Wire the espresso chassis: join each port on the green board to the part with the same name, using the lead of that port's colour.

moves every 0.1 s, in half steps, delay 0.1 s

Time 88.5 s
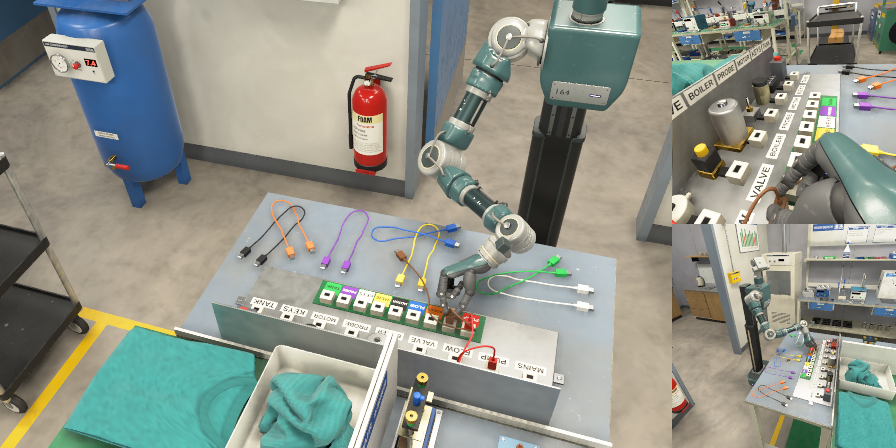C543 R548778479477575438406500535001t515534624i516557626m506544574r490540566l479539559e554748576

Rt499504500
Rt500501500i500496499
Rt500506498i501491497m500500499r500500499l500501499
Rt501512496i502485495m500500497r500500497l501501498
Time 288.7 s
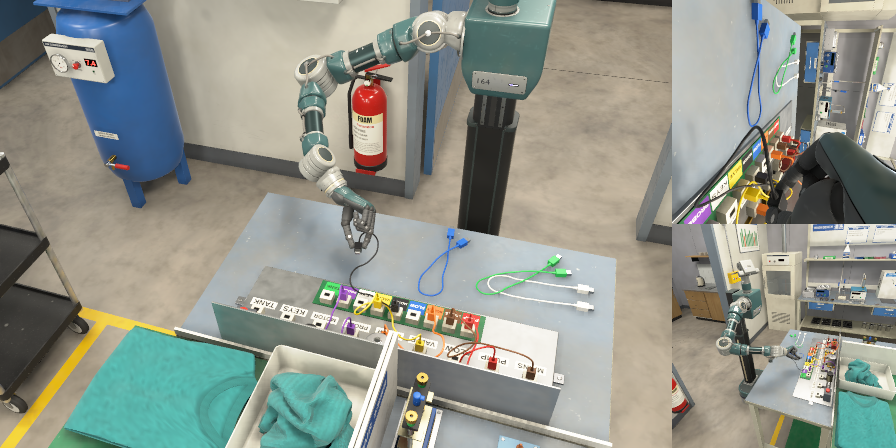C543 R499760519492567426600500490006t515531625i516559626m507545566r490542559l478541553e472715634

R531380431533534491500
R531382425536540489500
R532386419540546485500
R529388416542550481500
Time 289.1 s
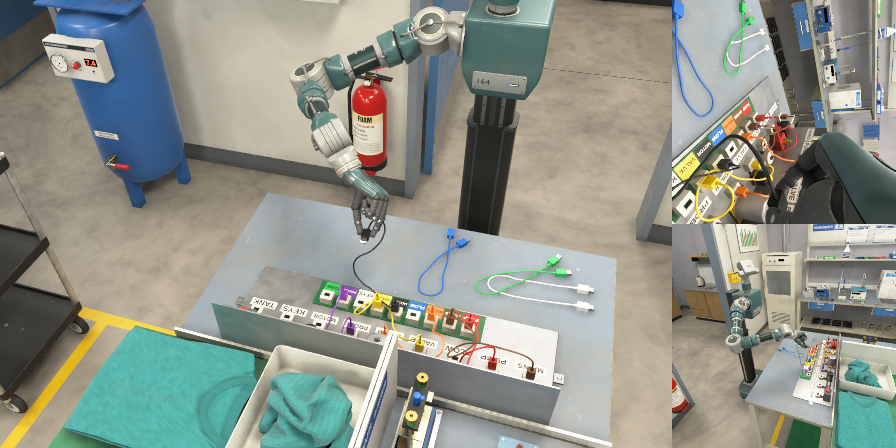C543 R504737504481584449593500464006t515531625i516559626m507545566r490542559l478541553e472710612

R526398416542556475500t502509498i502490497m500500499r500501499l500500499
R519412420541560471500t501508498i501491497r500501498l500501499
R513430428538562468500t501509498i501490497
R507450437533560467500t501511497i501489497m500500498l500501499e539454418
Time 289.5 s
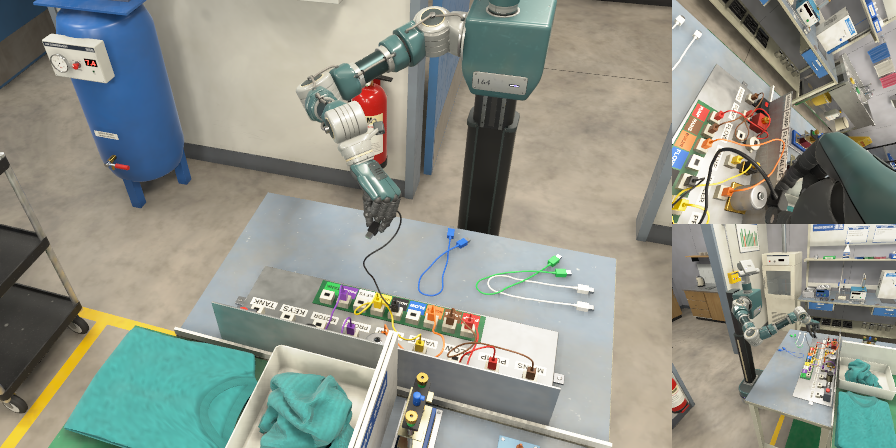C543 R507721490483597480575499434006t515531625i516559626m507545565r490542558l478541552e478703591

R499470449525558469500t501513496i502488496r500501499
R493488463518554470500t502514496i503486495
R488504475511550474500t502515495i503485494
R485516481508548476500t501511497i501489496r499500499l501500499
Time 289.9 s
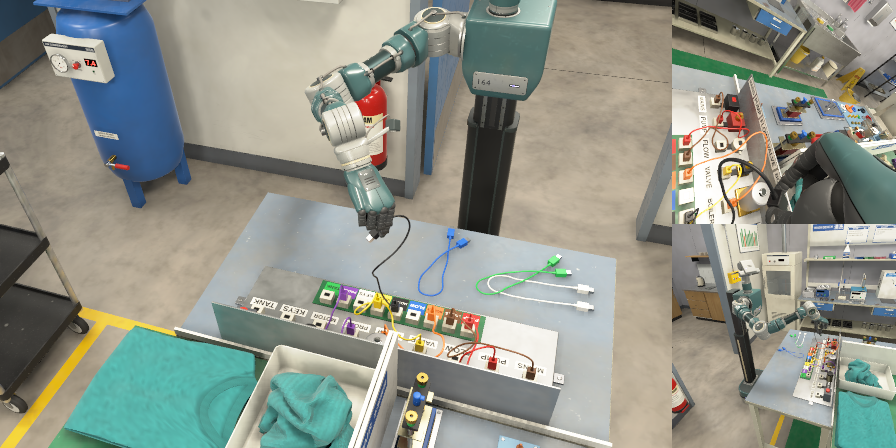C543 R507717481502600501543500410006t515531625i516559626m507545563r490543557l478542552e484696578

R479532489505556476500t501508498i500492498l501500500
R473544495504566475500m500500501r500499500
R467556503501572475500r500499501l500499501
R467558506498574474500
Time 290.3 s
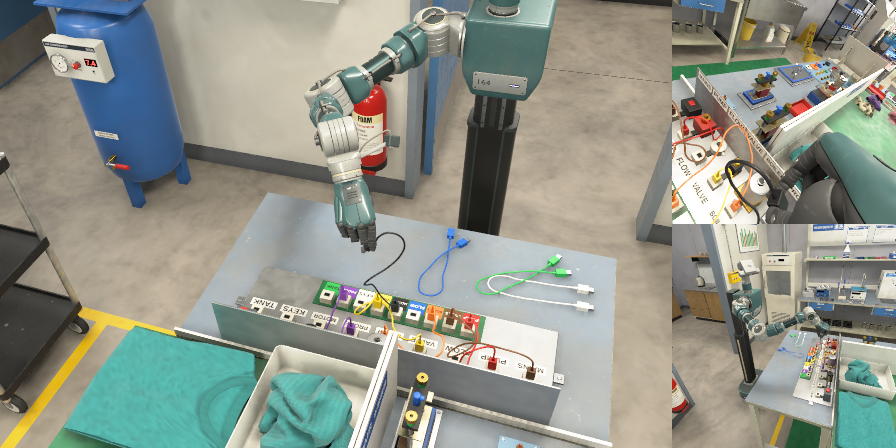C543 R502724479519598500503500400006t515531625i515559626m507545564r490543556l478542551e484700580

R467562511495574477500
R468562513492576480500e485536546
R467564514491576481500
R468564513489576483500i501491497m499500501
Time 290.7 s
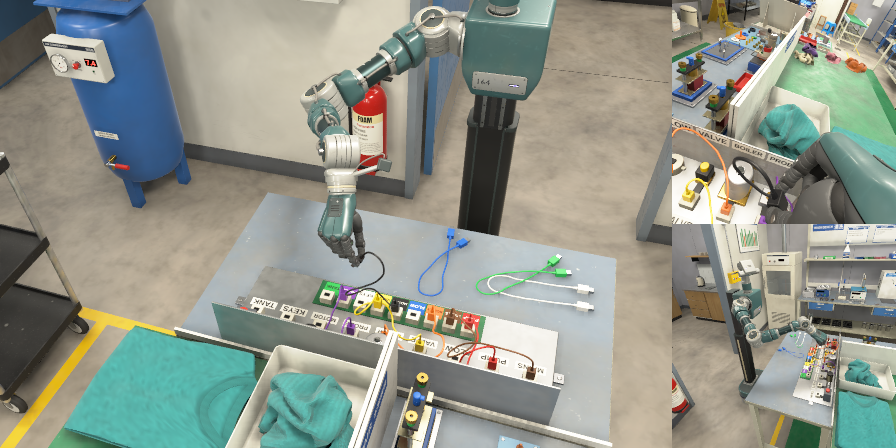C543 R495737480529594483452499412006t515531625i515559627m507545564r490542557l478541552e480709590

R467566514488576484500
R467566514485576487500
R466566513482576489500t502510497i502489496m500500499
R464566508481576491500t502512497i502488496r500501499e528550498
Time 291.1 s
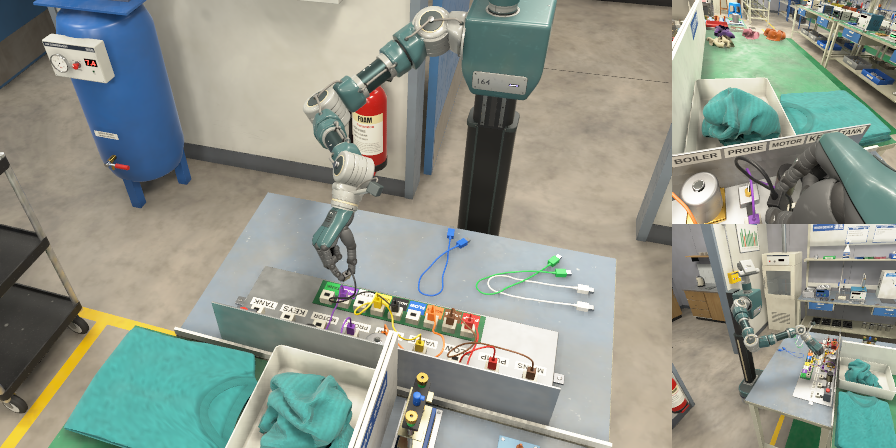C543 R488750482524589460414500449006t515531625i516559626m506545565r490542557l478541552e481718596

R466560504479576492500t501513496i502487495m500500498l501501499e536548486
R467556503479576495500t501515495i502486495e544546474
R472552502479576501500t502517495i503485495l500501499
R475550499480572502500t502516495
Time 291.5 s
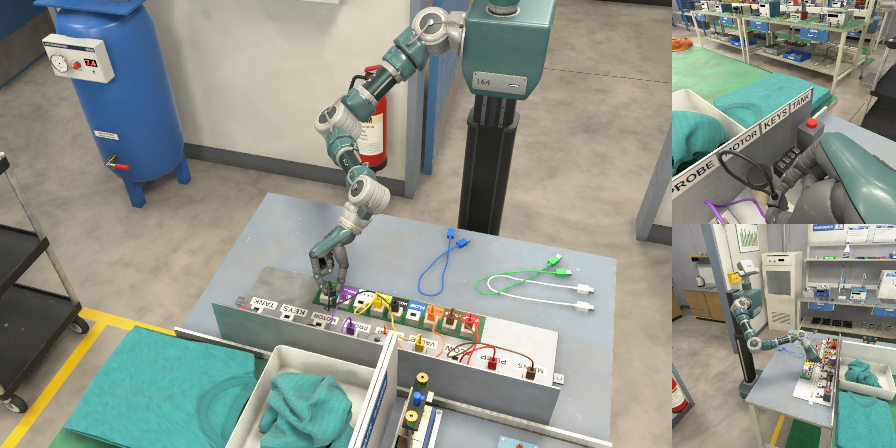C543 R479762482501581441400500499006t515531624i516558626m506545563r490543556l478542551e488728594

R478554496483558502500
R478558493489542502500t501513496i501486495r500500499
R483552494494522503500t502512497i501487496
R492536497t502513496i502486495
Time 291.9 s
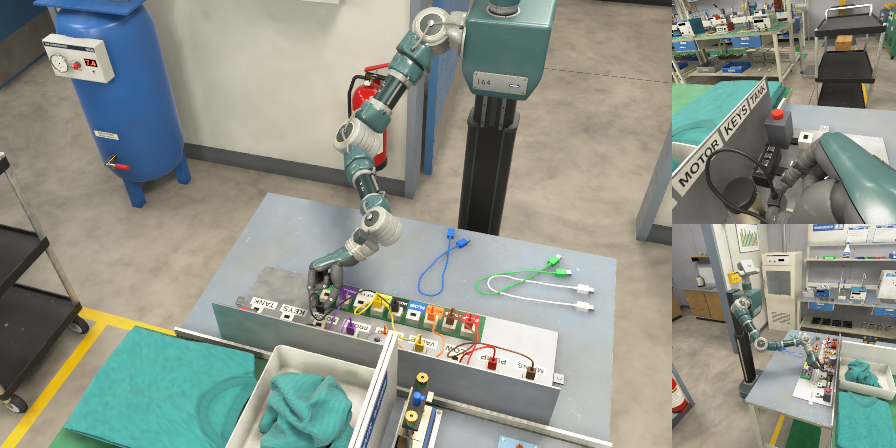C543 R473774481476574437407500536006t515531624i516559626m506545563r490543556l478542551e501736585

R499520501t502512497i502488496
R501506501t501507498i501492497
Rm500500501r500500501l501499501
Rt501508498
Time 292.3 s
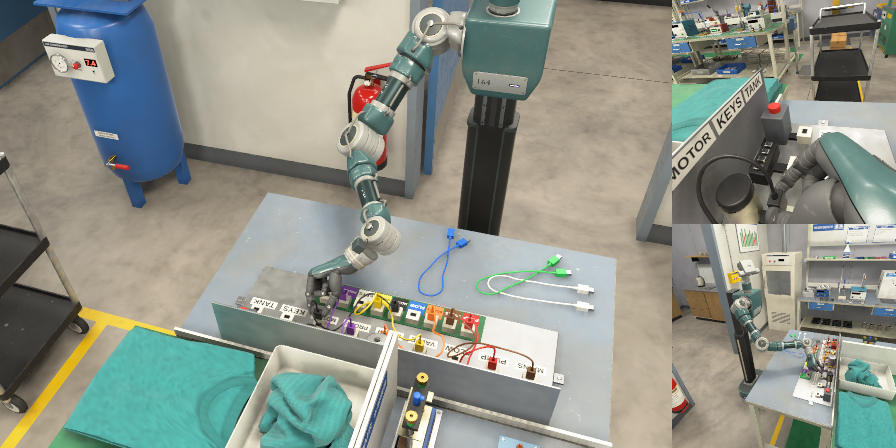C543 R473777481475574437407500536006t515531624i516559626m506545563r490543556l478542551e502736584

Rm500500502r500500502
Rl501500501
R501500501498502504500t502513496i502487496
R500506503495502510500t502517495i502484494m500500499
R500512503494502508500r500500499l500500499e503500497
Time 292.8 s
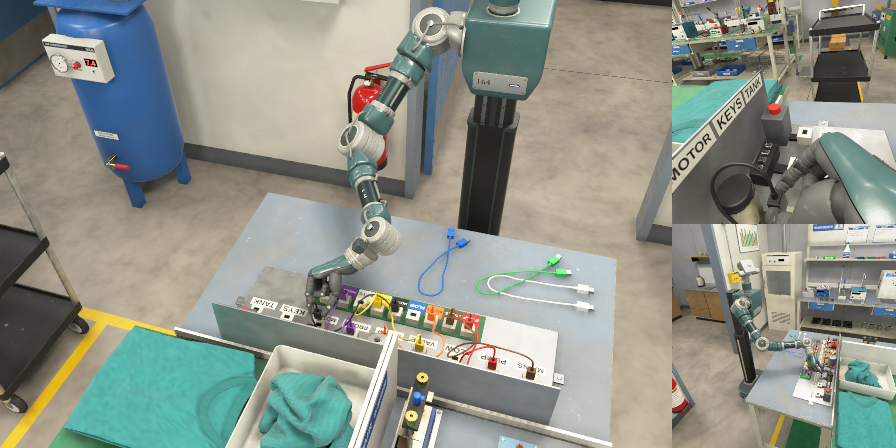C543 R472777481474573437407499537006t515531624i516559626m506545565r490543558l479541552e502736584

R500514503r500500498
R501510501t501516495i503483494m500500499
R504512502
R503512500
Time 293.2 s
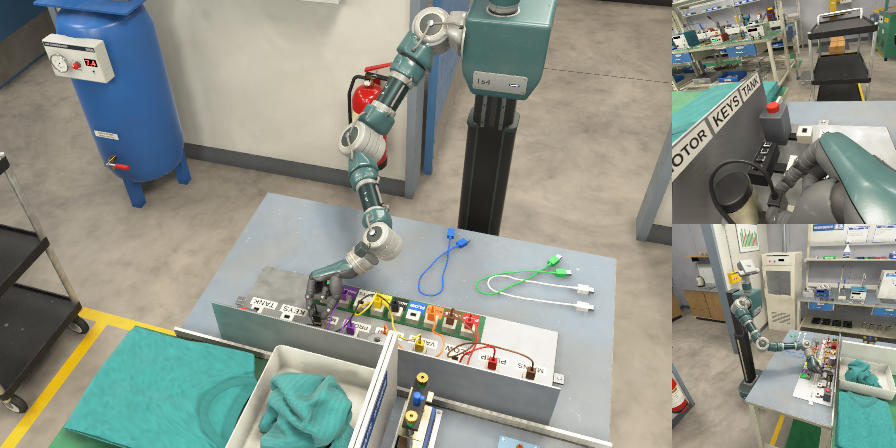C543 R472780481472571435407497537005t515531624i516559626m506545564r490543556l478541551e503737584

R501512501
hold
R504504502l500501500
Rt502520494i504479492
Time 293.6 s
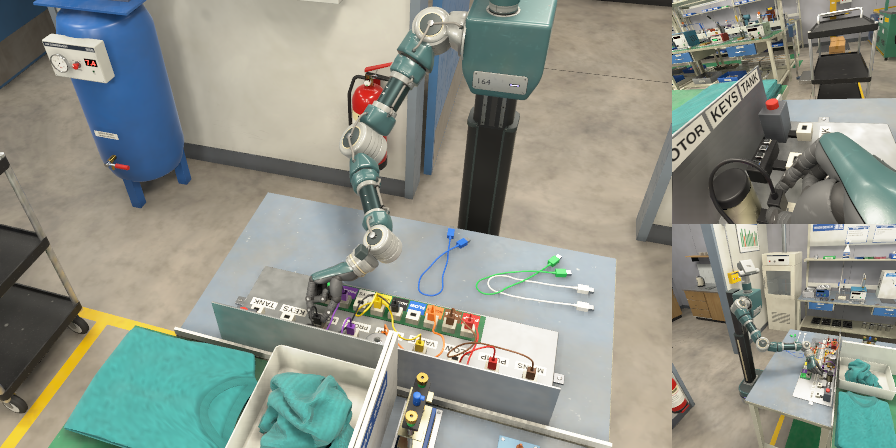C543 R472782481471570435407497537005t515531624i516558626m506545563r490543556l478541551e503737584

Rt502523492i504476490
Rt503527490i503473487
Rt502530488i500472486
Rt503533486i504469483
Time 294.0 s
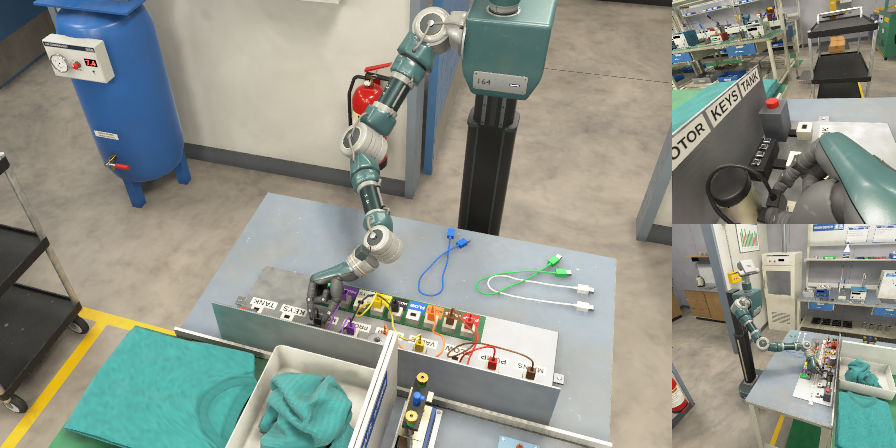C543 R472782481471570435407497537005t515531624i517557626m506545563r490543556l478542551e504737584

Rt504534485i506468483
hold
R504504504t504534485
R503506506
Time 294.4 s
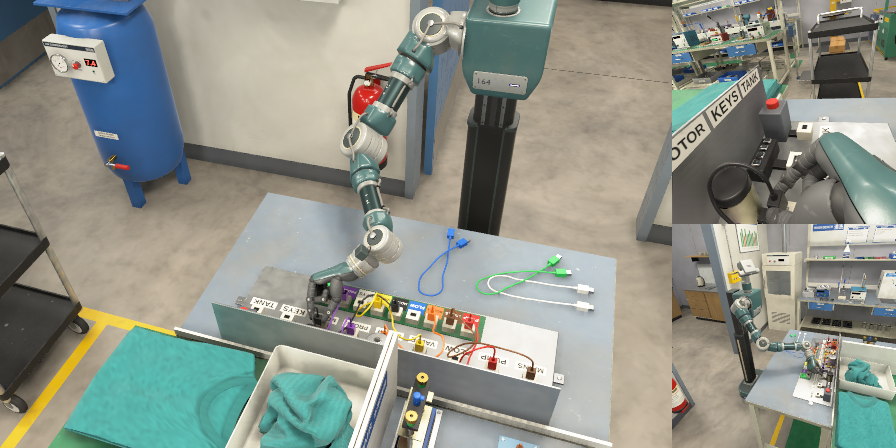C543 R472782481471570435407497537005t515531624i517557626m506545563r490543556l478542551e503737584

R501508507
R501510507
R503508506
hold
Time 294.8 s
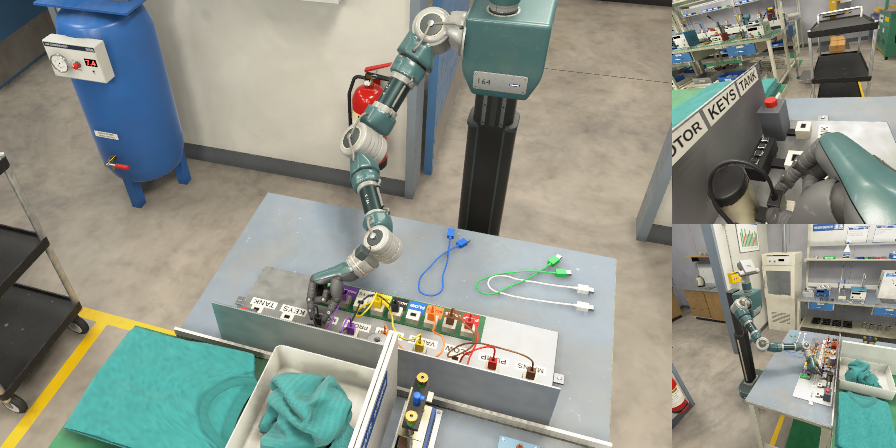C543 R472783481471570435407497537005t515531624i517557626m506545563r490543556l478542551e503738584

hold
R501508504
R503512506t505538482i507463479
R503514506t505539481i507462478
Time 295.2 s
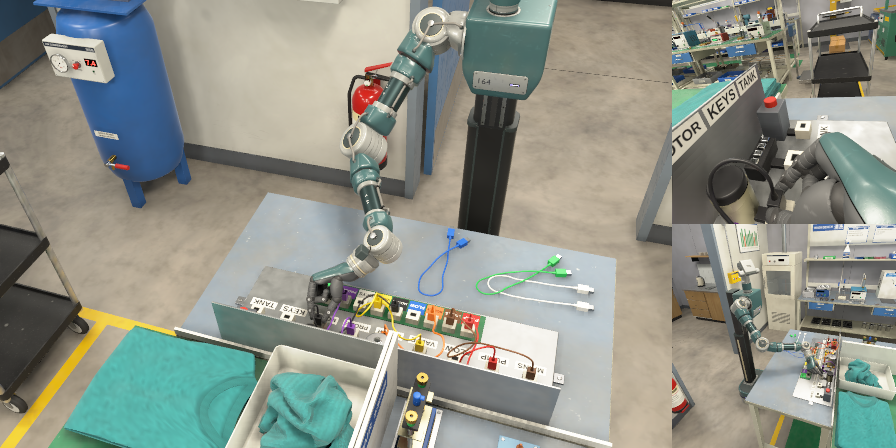C543 R472783482471570435407497537005t515531624i517557626m506545563r490543556l478542551e503738585

R503516503503500500500
Rt504539481
hold
hold
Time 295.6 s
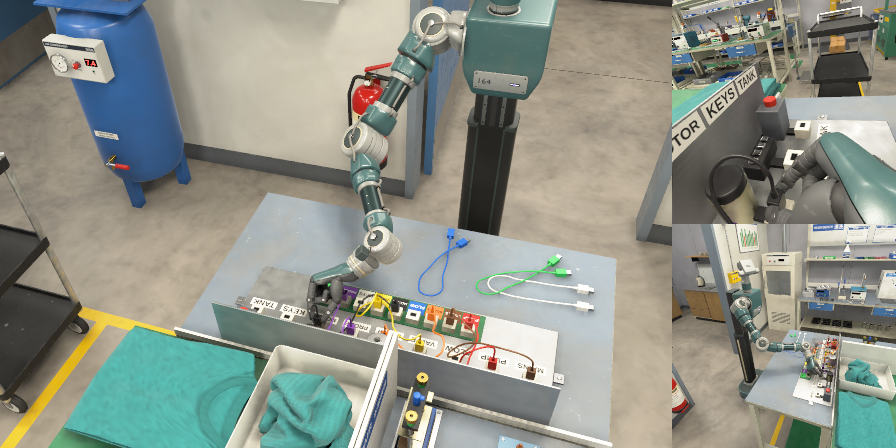C543 R472783482471570435407497537004t516532624i516558626m506545563r490543556l478542551e504738585

R504518504504500502500
R505524506504500504500
R505528506504500504500
R505524506504500504500
R505528506506500503500
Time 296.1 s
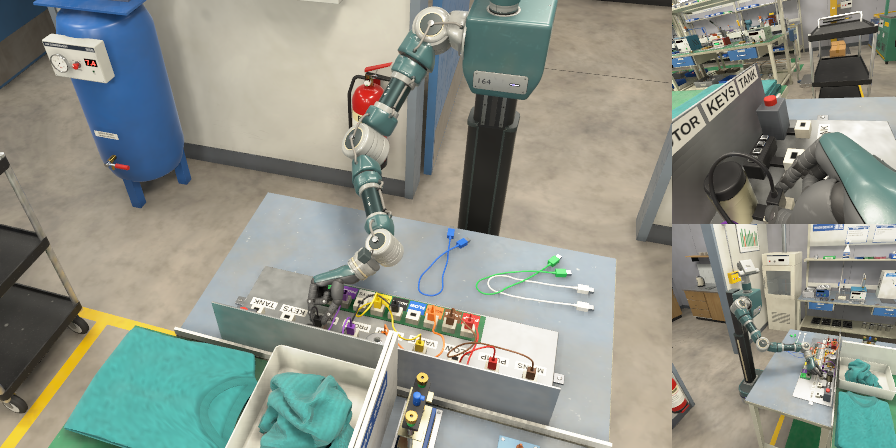C543 R472785482469569435407494537004t517532624i516558626m506545563r490543556l478542551e505738584

R505528506
R505528506
hold
R504526507504502499500
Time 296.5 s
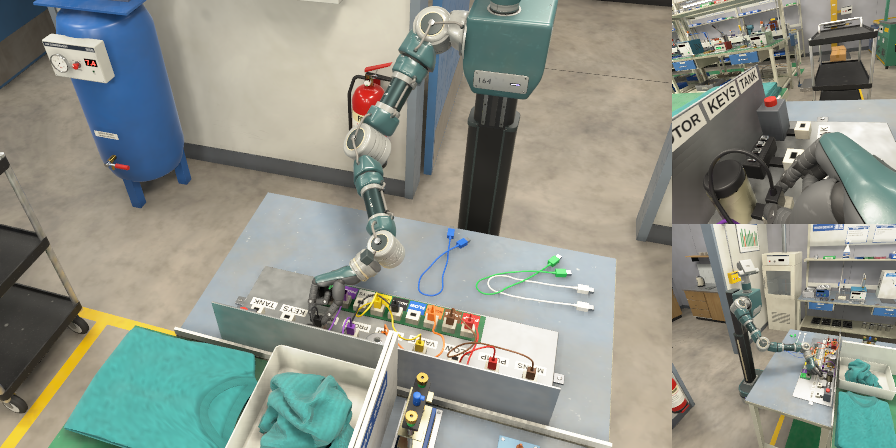C543 R472785482468569435407492537004t519533624i516559626m506545563r490543556l478542551e505739584

hold
hold
R503510503504500499500
R501496501
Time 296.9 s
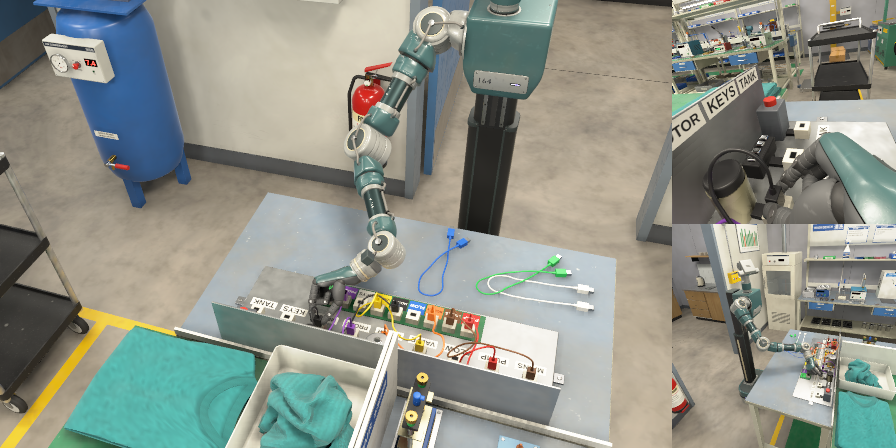C543 R473785482467569435408491537003t520533624i516559626m506545563r490543556l478542551e506739583

R501492501
R503490503t502538481i508459476
R503490503
Rt502535484i508462479m500501499
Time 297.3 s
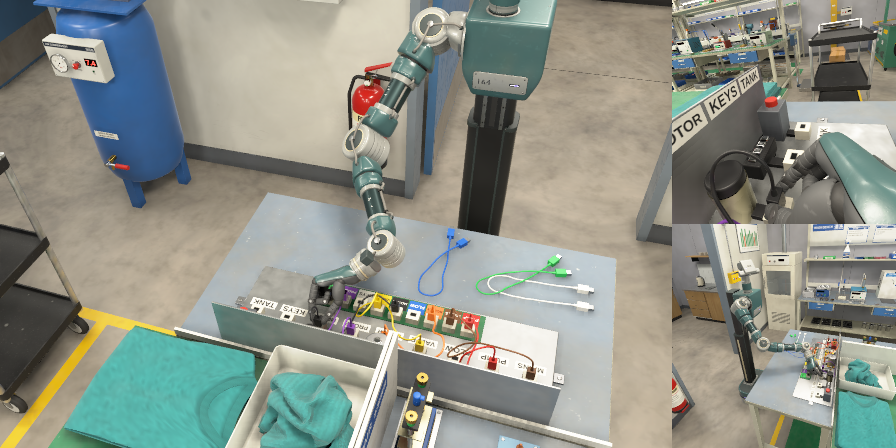C543 R473785482468570437407491537004t518533624i516559626m506545563r490543556l478542551e505739584

Rt503538481i509459476
hold
R503496503
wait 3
Rt503538481
Rt502531486i507466483m500500502r500500501l501499501
Rt499513496i502486494m500499503r500499504l501498503
Rt498496500i500505499m500498509r500498508l501497506
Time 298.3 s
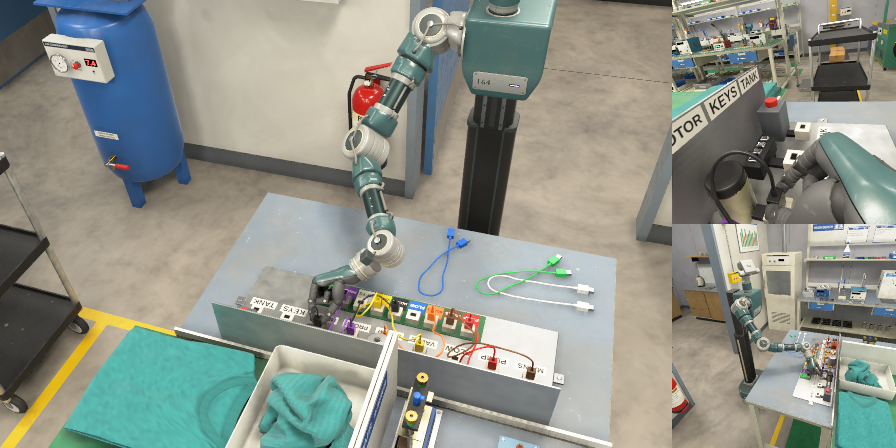C543 R472784482468570437408491537004t517533624i516559626m506545562r490543556l478542551e505739584

Rt498493500i500509499m500498509r500498507l501498507
Rt498492500i500509499l500499505
Rm500499503r500500502
Rt499498500i499502500m500500502r500500502l500500501
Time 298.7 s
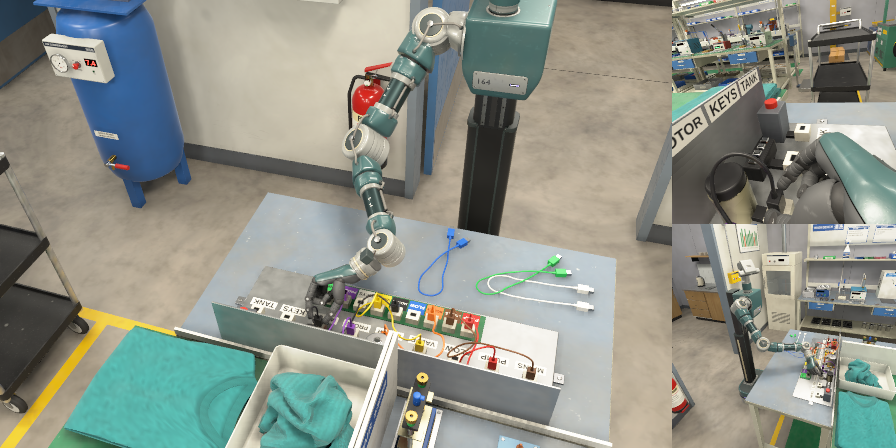C543 R472784482468570437408491537013t516527624i516566625m506543572r490541564l479539558e505738584

Rt500501500
R504492504i500499500
R505480509i500499500
R512468516496500493500
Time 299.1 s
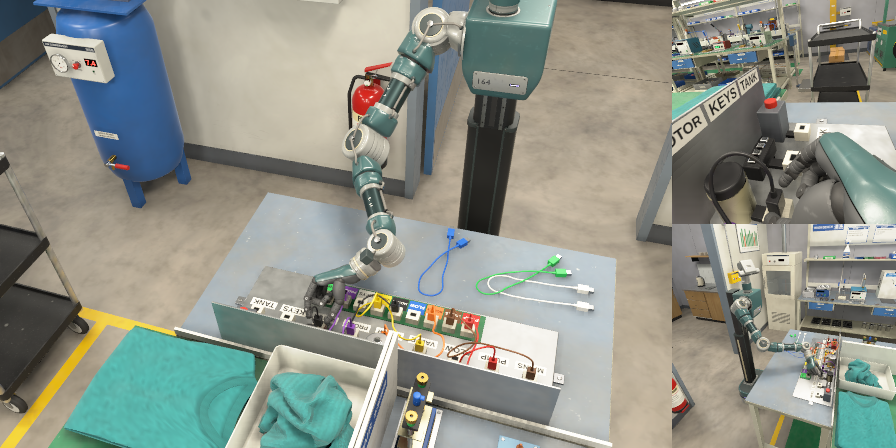C543 R473784482468570437408491537015t515526624i515569625m506543574r490540566l479539559e505738584

R519462521494498484500
R524462526500488489500
R529466528510474499500t500497500i500502500
R531470528521454508500t500495500i500504500e447480549
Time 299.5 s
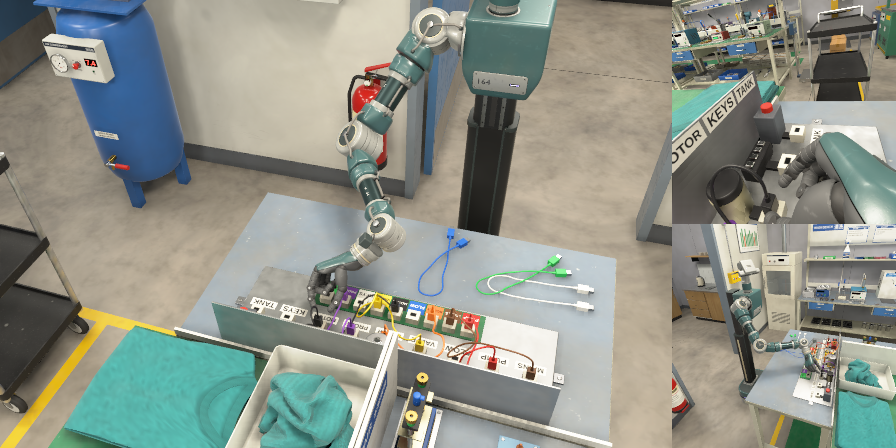C543 R476777485475571435406498535015t515526624i515568625m506543574r490540566l479539559e500739590

R533474527529438511500e438468554
R533474527535430514500e437458550
R539478527538430517500e444454543
R540480526539430519500e451450532
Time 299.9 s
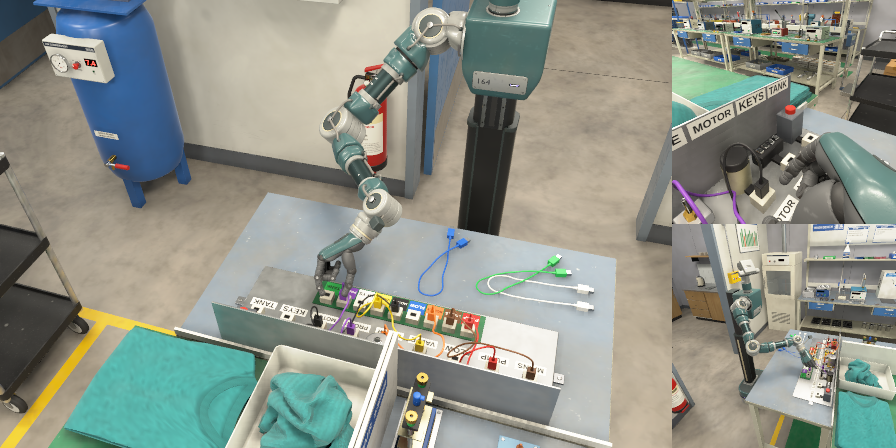C543 R482772491494582443401489495021t516522624i515572625m506543574r490540566l479539559e489733600

R541482524539430519500e458450525
R541484524539430519500t499499500e464450517
R543486526537430520500e470452509
R544488524537430520500
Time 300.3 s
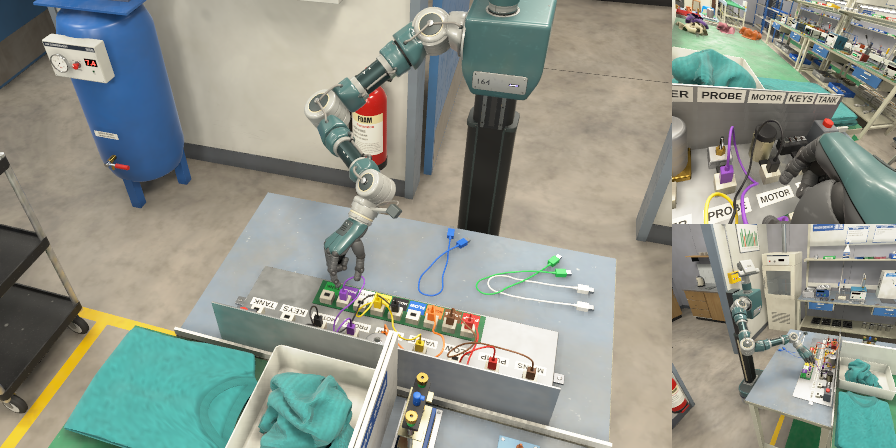C543 R491769497505594467417485446020t515523624i515572625m506543574r490540566l479539559e480723605

R548488526537430520500
R554484526537428520500t501490502
R553488528536428518500t502490502
R555490528535428517500t504486503
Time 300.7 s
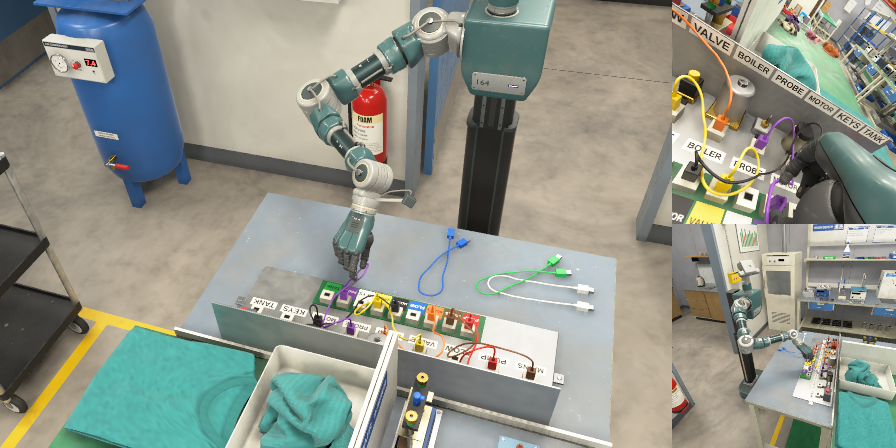C543 R498768503500600495455495411013t512530623i515572625m506543574r490540566l479539559e476715605

R553492528533428516500
R547498525532426514500t501500500
R546500526531424513500t500503499e503476473
R547500527528424512500t499504499e505478471
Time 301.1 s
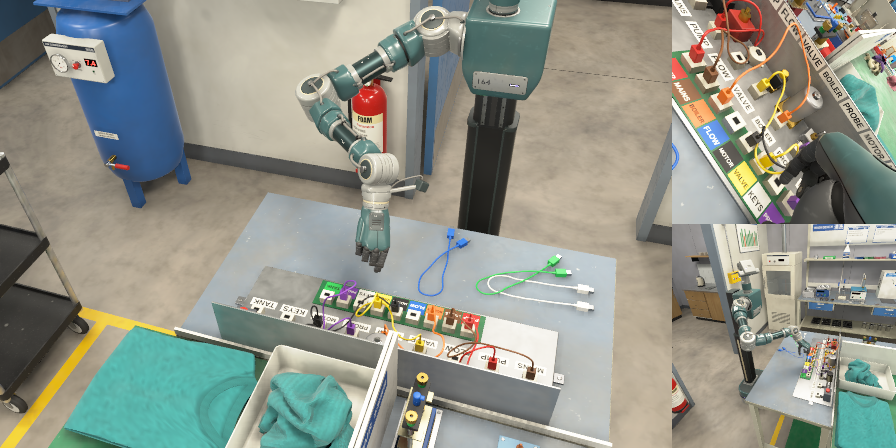C543 R508766509486598515504515401026t516517625i515572625m506543574r490540566l479539559e476710600

R548500529526424511500
R547502530525422507500
R547500530524422502500
R547500530523422498500
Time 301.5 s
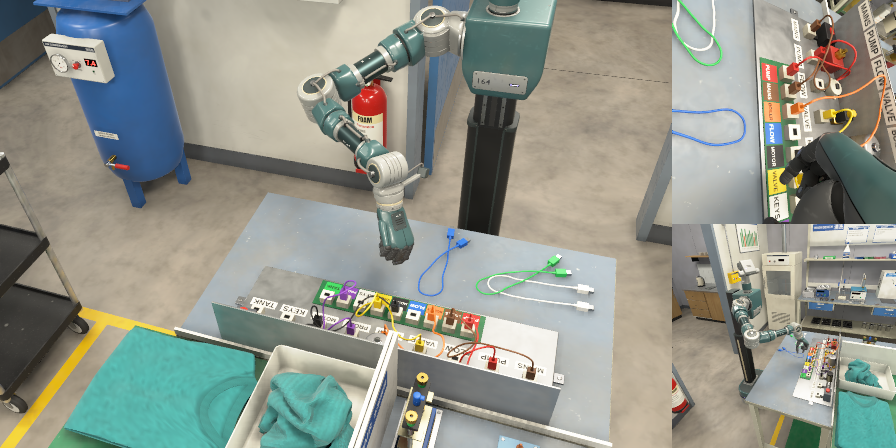C543 R517767515470593521552535422022t515521624i515572625m506543574r490540566l479539559e478707594

R545502532521422497500
R545504532521422494500
R545502532520422492500
R543504531519422488500
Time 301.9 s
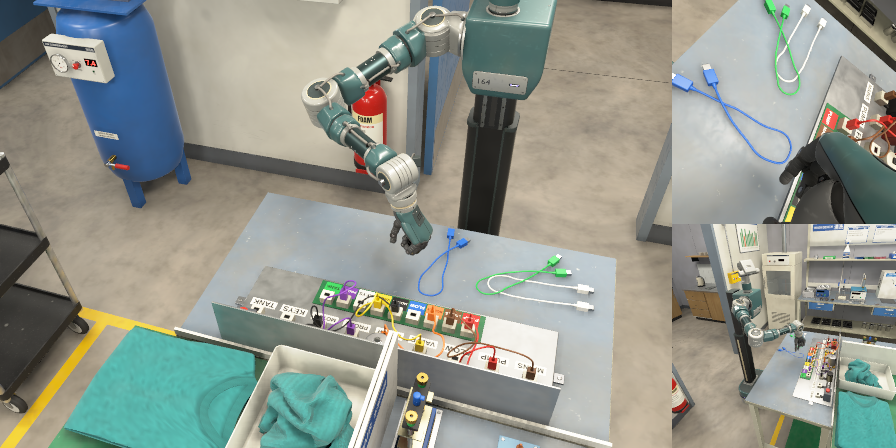C543 R525767521462591516584541466022t515521624i515572625m506543574r490540566l479539559e481707588

R543504531518422484500e521504470
R543506531518422484500
R543504531516422482500
R543506531516422479500
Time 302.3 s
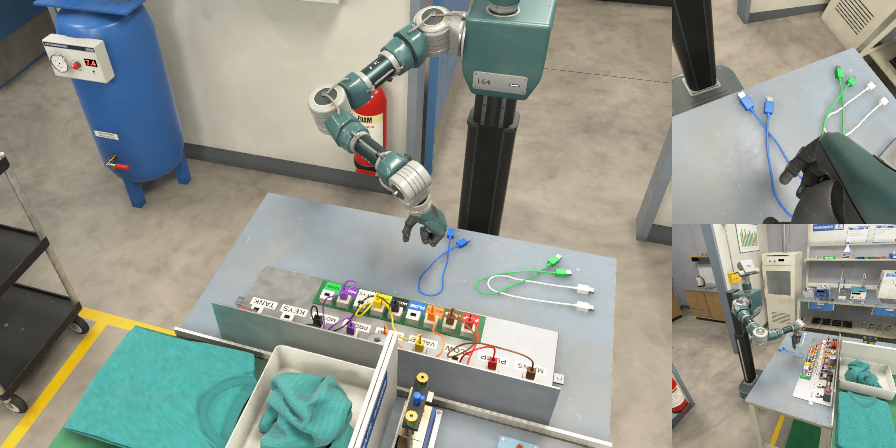C543 R535768527466594506591531528022t515521624i515572625m506543574r490540566l479539559e486709580

R541508530517424477500
R541510530517424477500
R540510529514424477500
R540510529512424475500e531510472
